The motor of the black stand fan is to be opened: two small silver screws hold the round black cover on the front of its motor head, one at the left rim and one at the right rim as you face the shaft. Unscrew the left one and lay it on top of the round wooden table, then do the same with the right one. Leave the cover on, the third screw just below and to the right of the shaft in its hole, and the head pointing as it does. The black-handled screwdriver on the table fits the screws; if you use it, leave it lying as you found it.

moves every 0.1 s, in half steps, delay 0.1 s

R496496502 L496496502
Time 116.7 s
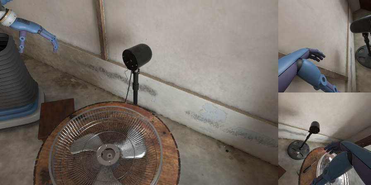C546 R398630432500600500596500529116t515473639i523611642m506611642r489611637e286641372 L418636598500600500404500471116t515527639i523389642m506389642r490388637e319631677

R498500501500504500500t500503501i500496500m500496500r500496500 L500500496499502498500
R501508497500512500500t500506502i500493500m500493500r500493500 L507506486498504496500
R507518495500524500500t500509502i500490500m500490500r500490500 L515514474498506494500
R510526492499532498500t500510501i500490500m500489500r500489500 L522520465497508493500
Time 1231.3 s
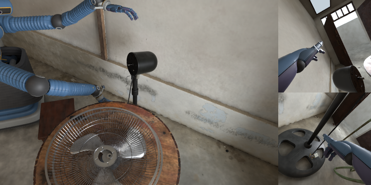C546 R455826501504600506584500445000t572610590i522572626m506576634r490573627e373691437 L484651534543572446421559517000t562380584i533372636m482361634r480375635e351692617

Ri499495502m500502503r500503503
Ri499498502m500503503r500503503
Ri500500503m500503503r500503503
Ri500502503m500503503r500504503
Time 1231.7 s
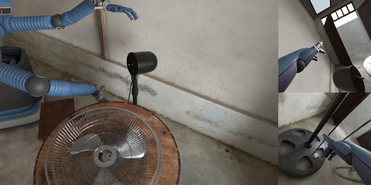C546 R455826501504600506584500445000t572610590i522567629m506580638r490576632e373691437 L484651534543572446421559517000t562380584i533372636m482361634r480375635e351692617

Ri500502503m500503503r500504502
Ri500503503m500503503r500504502
Ri500503503r500504502
Ri500503503r500503502
Ri500503503r500503502
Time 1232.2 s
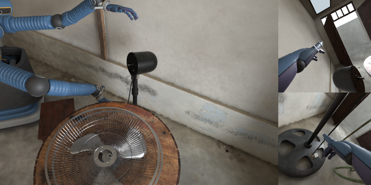C546 R455826501504600506584500445000t572610590i522572635m506584642r490583636e373691437 L484651534543572446421559517000t562380584i533372636m482361634r480375635e351692617

R500496500i500503502
Ri501504502
Ri501504502
hold
Ri500503502
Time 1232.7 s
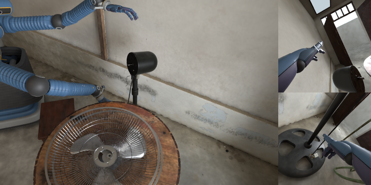C546 R455826501504600506584500445000t572610590i523577638m506584643r489585637e373691437 L484651534543572446421559517000t562380584i533372636m482361634r480375635e351692616

Ri500503502
R500500500500504500500i500503502
R503512503501510497500i500503502e506542504
R507528506503518497500i500503502e504570500
R510544509505526496500i500503502e507594506
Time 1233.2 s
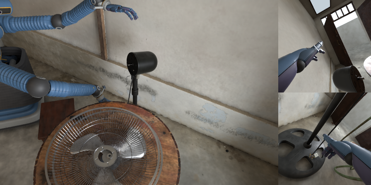C546 R455828501505600506581500441000t572610590i523582641m506584643r489585637e373694437 L484651534543572446421559517000t562380584i533372636m482361634r480375635e351692616

R513548512504530494500i500502501e509600516
R511556511504532494500e506606519
R513554512504534494500e505598528 L497496503
R513552512505534491500e510578541
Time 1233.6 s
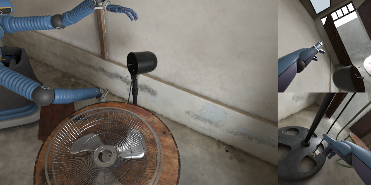C546 R459840503510599508566500425000t572610590i523584642m506584643r489585637e374712438 L484652534542573446421559517000t562380584i533372636m482361634r480375635e351692616

R512554513505532491500e516564554
R511558511504532494500e515562559
R516560513504532494500e513564564
R516570513503532492500e512572571 L496494500
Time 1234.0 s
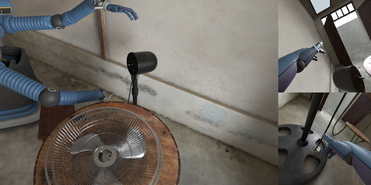C546 R462853506516598508545500411000t572610590i523584642m506584643r490585637e376725446 L484651534543572446421559517000t562380584i533372636m482361634r480375635e351692617

R516582513503530492500e508580577
R517588510503526492500e502586579
R517584510501522493500e497586581
R515578509500518494500e492584581
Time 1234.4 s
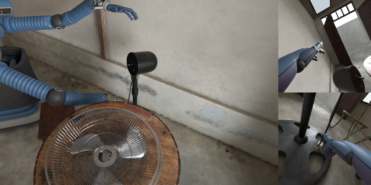C546 R466871508523597507526501403000t572610590i523584642m506584643r489585637e378739460 L484651534543573446421559517000t562380584i533372636m482361634r480375635e351692616

R512566508500514494500e489574574
R509546505500512496500
R505524502500508496500
R503508501
